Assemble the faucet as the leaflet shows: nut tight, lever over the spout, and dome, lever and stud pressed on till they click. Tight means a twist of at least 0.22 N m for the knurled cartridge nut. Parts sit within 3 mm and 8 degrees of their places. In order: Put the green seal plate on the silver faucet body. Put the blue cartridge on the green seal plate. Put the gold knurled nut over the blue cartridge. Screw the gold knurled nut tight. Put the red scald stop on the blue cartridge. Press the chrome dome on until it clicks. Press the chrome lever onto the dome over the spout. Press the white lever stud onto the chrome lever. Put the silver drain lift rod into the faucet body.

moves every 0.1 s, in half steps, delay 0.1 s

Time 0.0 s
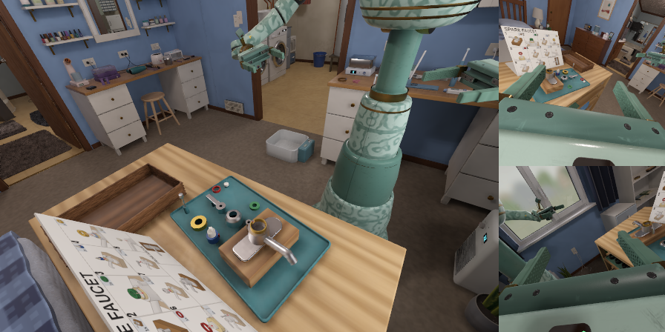C538 R514548462548507413413520454110e545499513 L600547375400507502502495600110e699501414

hold
B502499502
B506495509
B512491517
B518487524
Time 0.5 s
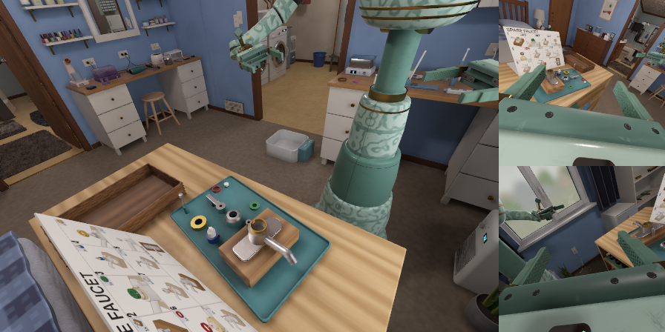C538 R513547460550508414414520452110e543499512 L600547374400507500500495600110e698501415

B522483532
B526481538
B530479541
B532477543
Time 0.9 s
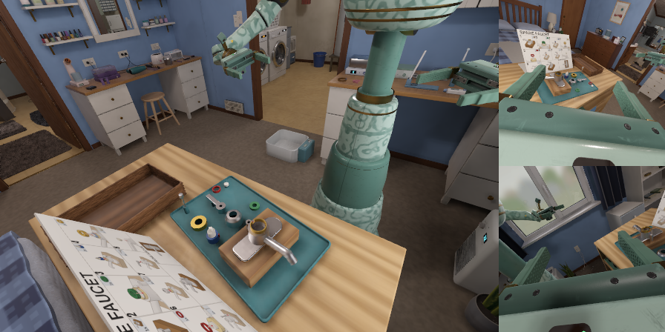C538 R500548446558507419420520444110e527499502 L596547370401507490489495599110e690501421

B532477545
B532477544
B530478541
B526481536
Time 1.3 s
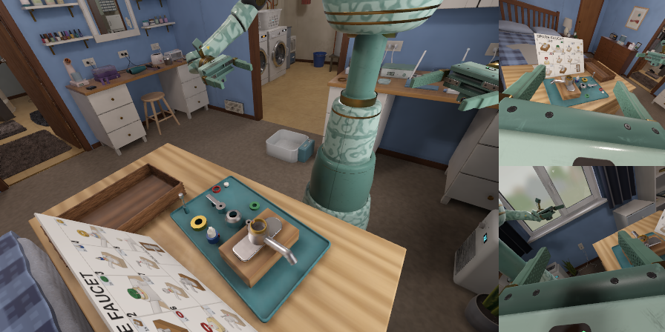C538 R486548427569507428428520434110e505499486 L591547365403507476476495597110e678501427

B522484531
B517488524
B511492516
B505496507
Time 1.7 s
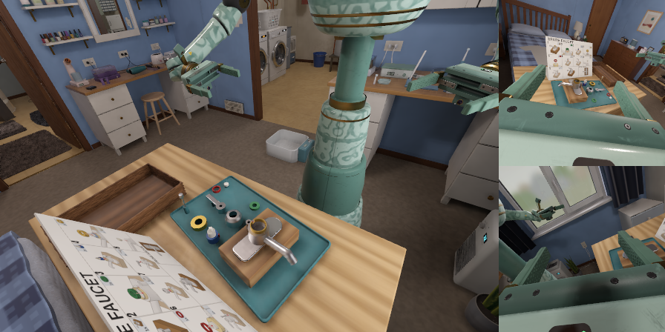C538 R478548413575507434434520427110e491499473 L589547361406507468468495595110e669501431

hold
hold
hold
hold
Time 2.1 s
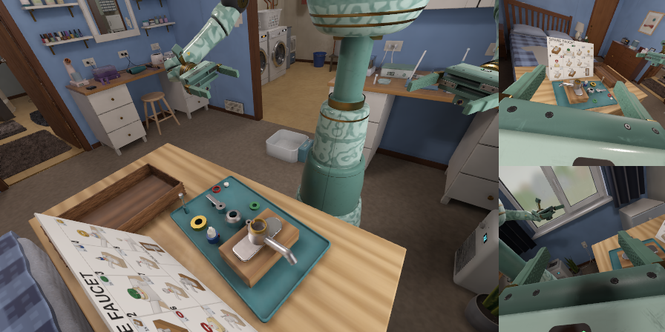C538 R478548413575507435435520427110e489499471 L589547361406507467467495594110e668501432

hold
hold
hold
L512498516
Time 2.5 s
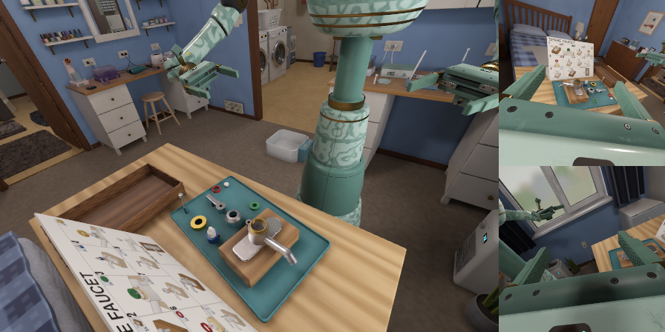C538 R478548413575507435435520427110e489499471 L589547360406507467467495594110e668501431

L522500529
L525500529
L519498525
L512500516
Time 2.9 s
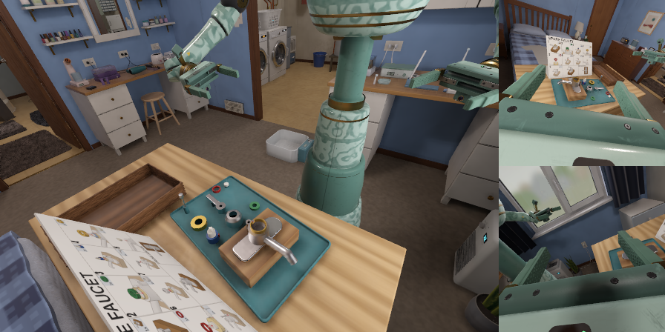C538 R478548413575507435435520427110e489499471 L593547366406507467467495594110e670499435

L504500505
hold
hold
hold
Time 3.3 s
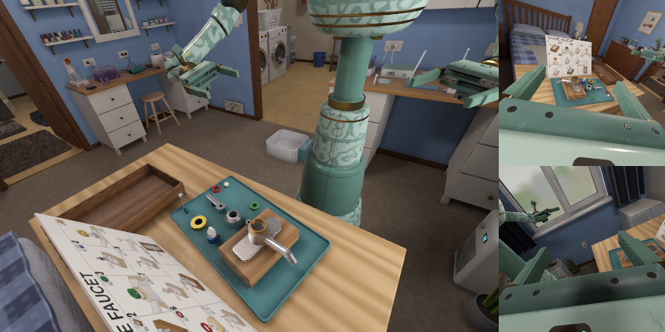C538 R478548413575507435435520427110e489499471 L594547367406507467467495594110e671499437

R500500500499498506500
R498502501497494512500
R498506501495490519500
R496508501492486529500
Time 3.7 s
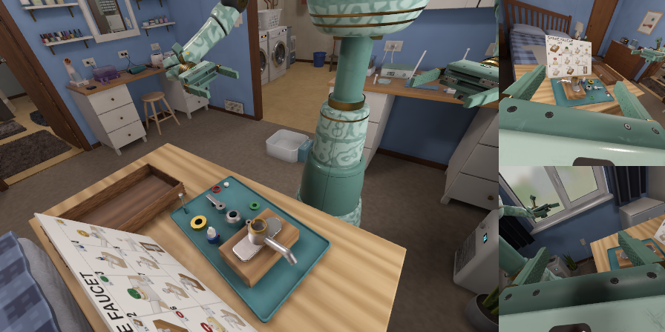C538 R478548413577511437436515425110e489499471 L594547367406507467467495594110e671499437

R493510500491482537500e490496507
R490514503488476544500e487494510
R487516503486470551500e486494505
R481516502481464557500e488492504
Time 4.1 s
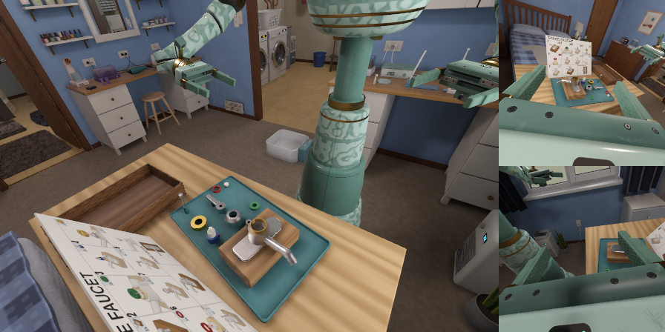C538 R476551413580530448448490415110e487498472 L594547367406507467467495594110e671499437

R478518501477456563500e486490505
R474518502477450565500e486490508
R468516501475442569500e486490508
R463514501472432572500e484490509
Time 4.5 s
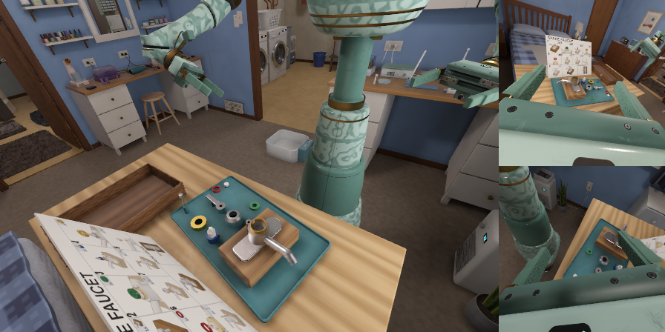C538 R471555413572561468494459409110e484496473 L594547367406507467467495594110e671499437

R459510496470422573500e483490511
R456504491471414570500e483488511
R455496484472406569500e482486509
R457488477475400569500e483486511
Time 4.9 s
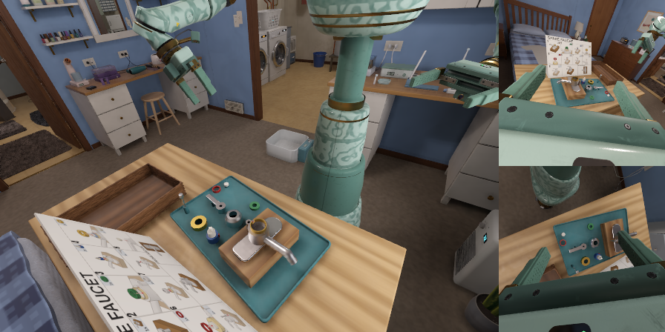C538 R461557412543589488569459440110e481494475 L594547367406507467467495594110e671499437

R461482472478392570500e484486512
R469474463481386567500e484486512
R482466456486386564500e484486512
R494460452490384563500e483486513
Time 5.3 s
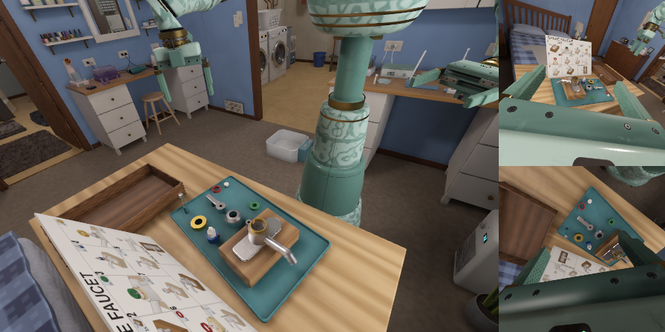C538 R453552405499600491597503522110e477490477 L594547367406507467467495594110e671499437

R508456448493386560500
R523452447496386561500
R538448451498390560500
R550448454499396558500e488486514
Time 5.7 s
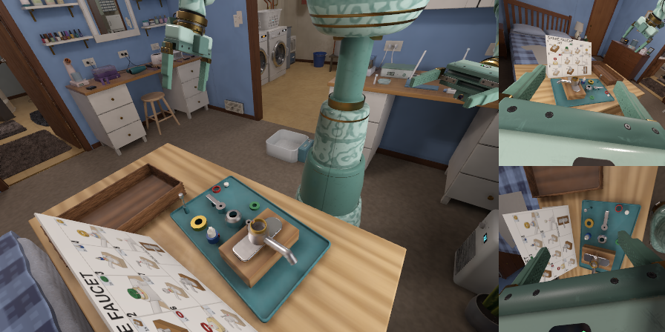C538 R457542393469591472534538586110e473487480 L594547367406507467467495594110e671499437

R560450459500404556500e493490513
R569452468500410553500e491488514
R573454474499418551500e490486513
R575456480496426548500e491488512
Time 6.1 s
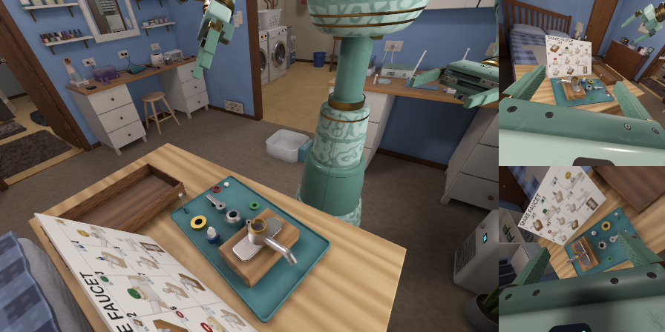C538 R471531385464576446453535581110e471484483 L594547367406507467467495594110e671499437

R571458488497434542500e491490512
R568462493496442538500e491490512
R559468498494452532500e493490510
R551472501495460526500e494492509
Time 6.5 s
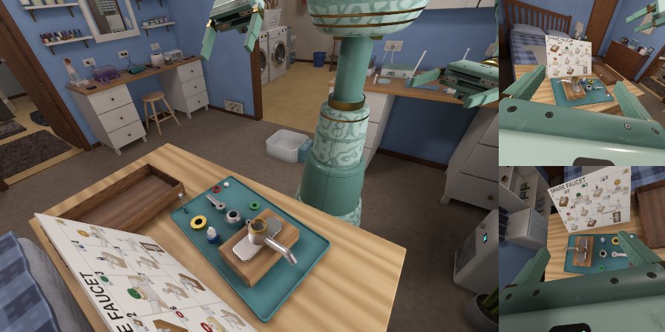C538 R486522382472564428413514546110e469482485 L594547367406507467467495594110e671499437

R542478503496470521500
R531484501497478515500
R518490501497486510500
R508496501
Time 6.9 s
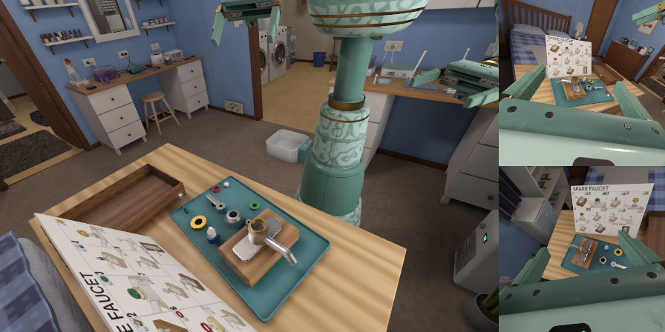C538 R495518383479558421404501526110e468480487 L594547367406507467467495594110e671499437

hold
R500500500500500500500
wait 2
L500502500
R500504500 L500506500
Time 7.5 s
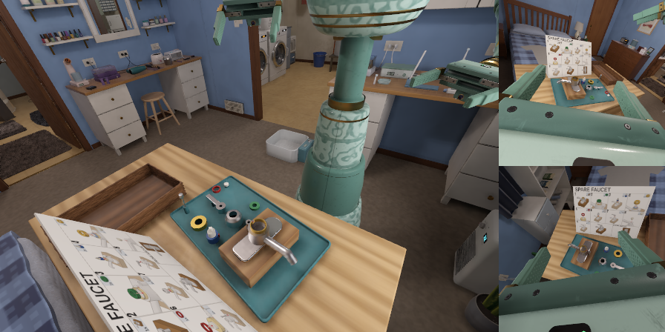C538 R495518383479558421403500525110e468480487 L594547367406507467467495594110e671499437

R500512500e500512500 L500512500e502512499
R500520500e498522501 L500518500e503522500
R500526500e497528500 L500524500e503528500
R500530500e497532500 L500530500e503532500
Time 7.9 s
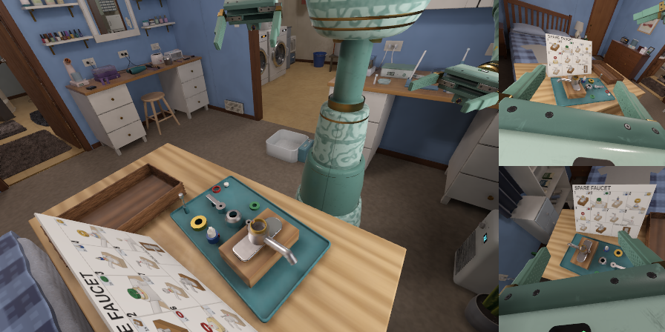C538 R495521383479558421403500525110e468483487 L594550367406507467467495594110e671501437

R500536500e498536501 L500536500e502538499
R500542500e500540500 L500542500e499540498
R500548500e501542502 L500548500e498542497
R501550502e501542502 L500550500e496544495
